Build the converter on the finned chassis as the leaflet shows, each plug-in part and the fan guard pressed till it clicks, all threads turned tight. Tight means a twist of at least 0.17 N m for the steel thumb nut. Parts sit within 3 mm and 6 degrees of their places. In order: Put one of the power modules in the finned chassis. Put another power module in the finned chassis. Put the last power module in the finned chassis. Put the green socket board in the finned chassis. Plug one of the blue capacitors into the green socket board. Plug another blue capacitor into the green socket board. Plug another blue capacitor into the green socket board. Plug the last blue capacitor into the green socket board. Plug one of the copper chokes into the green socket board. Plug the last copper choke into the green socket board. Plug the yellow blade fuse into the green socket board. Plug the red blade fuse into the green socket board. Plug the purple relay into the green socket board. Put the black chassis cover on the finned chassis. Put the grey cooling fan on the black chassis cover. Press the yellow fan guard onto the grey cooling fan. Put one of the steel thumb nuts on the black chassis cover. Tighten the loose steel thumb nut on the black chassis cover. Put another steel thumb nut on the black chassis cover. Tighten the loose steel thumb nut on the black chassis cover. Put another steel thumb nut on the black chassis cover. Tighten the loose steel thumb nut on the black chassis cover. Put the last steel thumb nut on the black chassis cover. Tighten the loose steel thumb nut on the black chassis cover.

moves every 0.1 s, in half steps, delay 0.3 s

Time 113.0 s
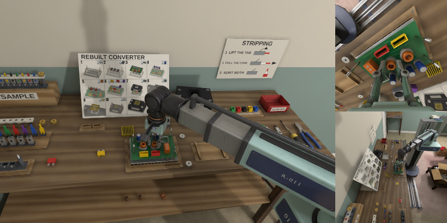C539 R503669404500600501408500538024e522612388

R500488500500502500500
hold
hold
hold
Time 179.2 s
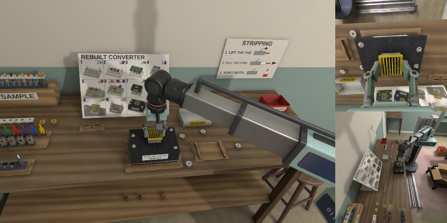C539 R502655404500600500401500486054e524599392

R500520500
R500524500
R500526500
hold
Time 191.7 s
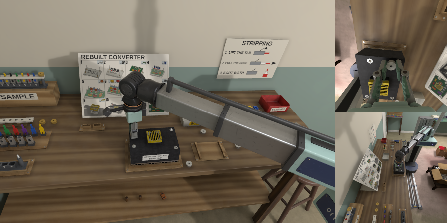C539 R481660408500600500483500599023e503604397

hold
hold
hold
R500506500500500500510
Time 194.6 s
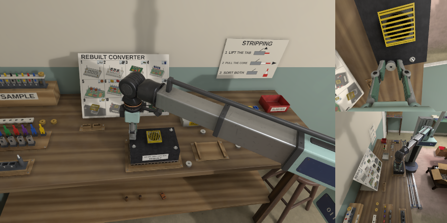C539 R481660408500600499510499400030e503604397

R500498500500334500500
R500500500500334500500
R500500500500336500500
R500500500500336500500
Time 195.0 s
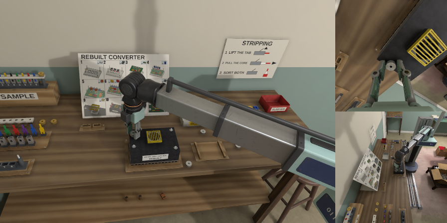C539 R481660408500600500576500435030e503604397

R500500500500344500500
R500500500500384500500
R500500500500432500471
hold
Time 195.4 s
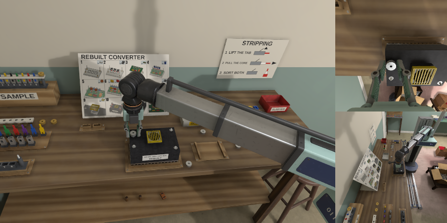C539 R481660408500600500598500518030e503604397

hold
hold
hold
hold
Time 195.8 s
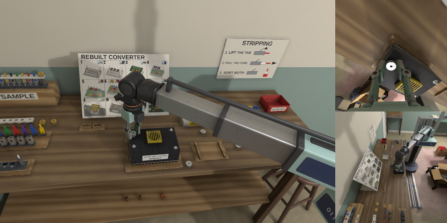C539 R481660408500600500570500571030e503604397

hold
hold
R500500500500508500500
R500500500500548500500
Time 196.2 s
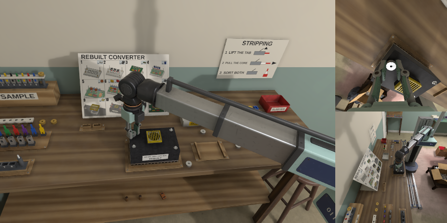C539 R481660408500600500569500572023e503604397

R500500500500596500500
R500500500500636500500
R500500500500654500500
R500500500500662500500
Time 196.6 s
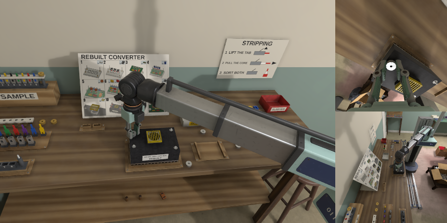C539 R481660408500600500573500568023e503604397

R500500500500664500500
R500500500500664500500
R500500500500664500500
R500500500500666500500
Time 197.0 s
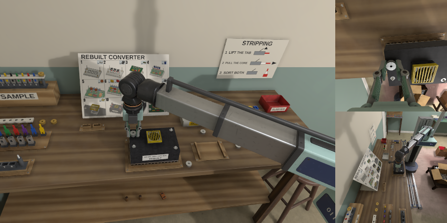C539 R481660408500600500600500499023e503604397

R500500500500666500500
R501500499500666500500
R501500499500664500500
R501500499499664499500
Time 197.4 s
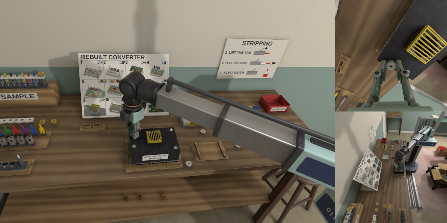C539 R481660408500600500563500422023e503604397

R501500499499664499500
R501500499500666500500
R501500499500666500500
R501500499500666500500
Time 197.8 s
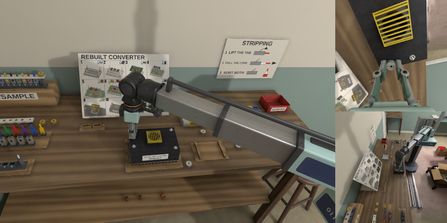C539 R481660408500600500490500400023e503604397

R501500499500666500500
R501500499499666501500
R501500499499664501500
R501500499499664501500
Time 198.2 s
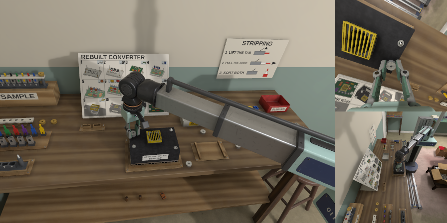C539 R481660408500600500411500454023e503604397

R501498499500664500500
R501498499500666500500
R500498500500666500500
R500498500500666500500
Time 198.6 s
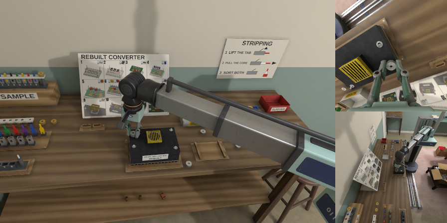C539 R481660408500600500408500540023e503604397

R500498500500658500500
R500498500500616500500
R500498500500568500500
hold
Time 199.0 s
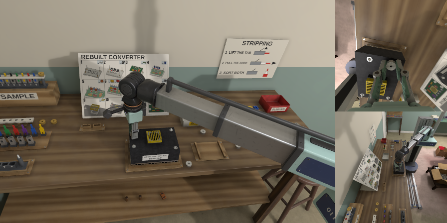C539 R481660408500600500462500593023e503604397

hold
hold
hold
R500498500500500500510
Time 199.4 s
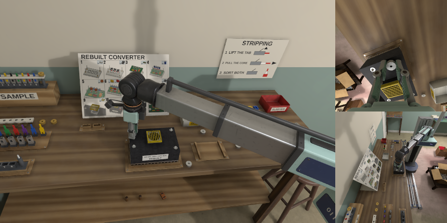C539 R481660408500600500521500598023e503604397

R500498500500500500506
hold
hold
R500502500500492500500
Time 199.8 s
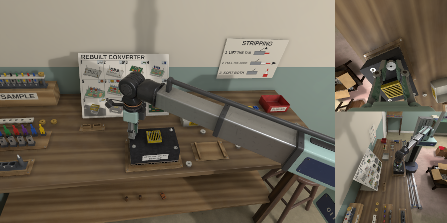C539 R481660408500600500524500597024e503604397

R500502500500450500500
R500500500500402500500
R500500500500364500500
R500500500500346500500
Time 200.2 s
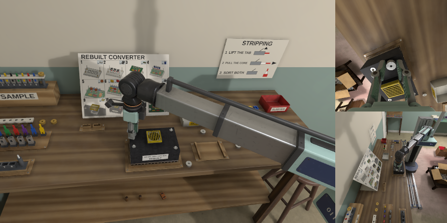C539 R481660408500600500523500597029e503604397

R500500500500340500500
R500500500500336500500
R500500500500336500500
R500500500500334500500
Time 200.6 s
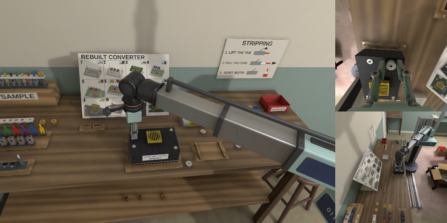C539 R481660408500600500475500597029e503604397

R500500500500336500500
R500500500500334500500
R500498500500336500500
R500498500500334500500
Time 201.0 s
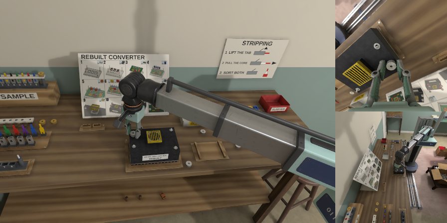C539 R481660408500600500405500532029e503604397

R500498500500336500500
R500500500500334500500
R500500500500336500500
R500500500500334500500
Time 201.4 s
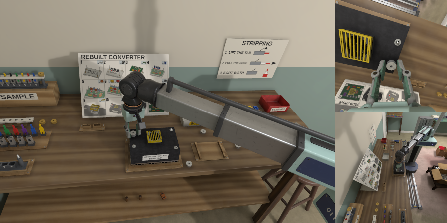C539 R481660408500600500410500457029e503604397

R500500500500336500500
R500500500500334500500
R500500500501336499500
R500500500501334499500
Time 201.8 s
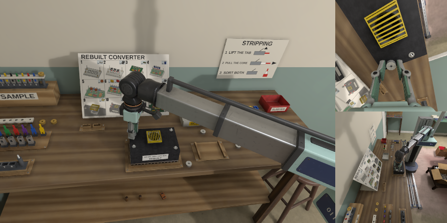C539 R481660408500600500487500401029e503604397

R500500500500336500500
R500500500500334500500
R500500500500336500500
R500500500500334500500
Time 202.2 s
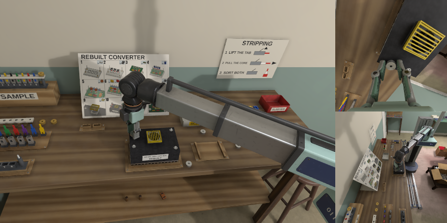C539 R481660408500600500569500427029e503604397

R500500500500334500500
R500500500500342500500
R500500500500384500500
R500500500500432500471
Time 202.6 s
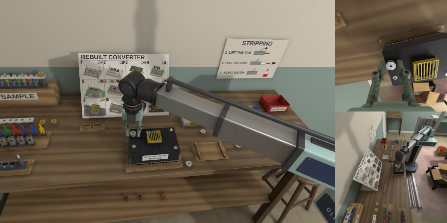C539 R481660408500600500600500507029e503604397

hold
hold
hold
hold
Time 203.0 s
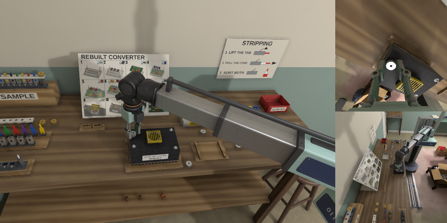C539 R481660408500600500572500570029e503604397

hold
R500500500500508500500
R500500500500550500500
R500500500500598500500
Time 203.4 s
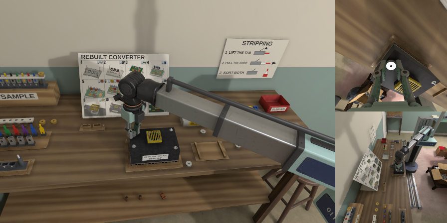C539 R481660408500600500569500573023e503604397

R500500500500636500500
R500500500500654500500
R500500500500662500500
R500500500500664500500
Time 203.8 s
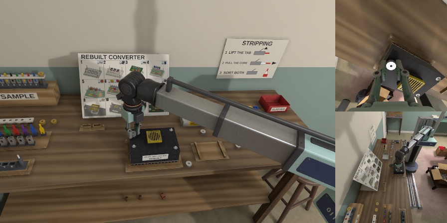C539 R481660408500600500582500557023e503604397

R500500500500666500500
R500500500500664500500
R500500500500666500500
R501500499500664500500
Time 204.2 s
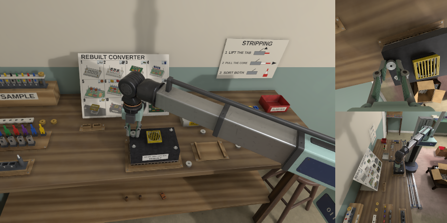C539 R481660408500600500597500477023e503604397

R501500499500666500500
R501498499500666500500
R501498499500666500500
R501498499500664500500
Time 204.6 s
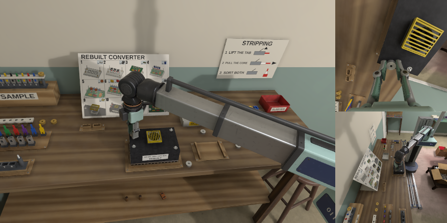C539 R481660408500600500544500410023e503604397

R501498499500664500500
R501498499500664500500
R501498499500666500500
R501498499500666500500
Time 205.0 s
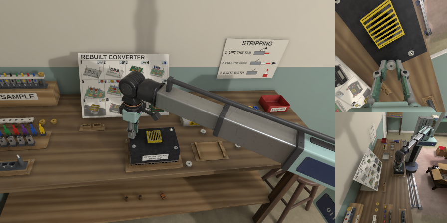C539 R481660408500600500458500409023e503604397

R501498499500666500500
R501498499500666500500
R501498499500664500500
R501498499500664500500
